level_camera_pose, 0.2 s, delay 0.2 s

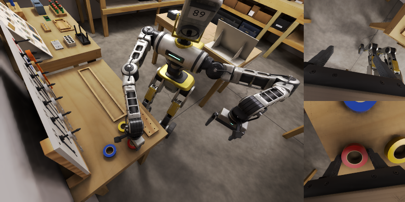R 14 745 267, 0 100 0, -63 0 77, 73. L 413 549 280, 0 100 0, -82 0 58, 110. Base. Camera 760, 12 79 60, 99 -16 0
R503686317500600500437500577073 L603637320500600500418500558110 B500500500

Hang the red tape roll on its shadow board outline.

R503684317500600500436500577059
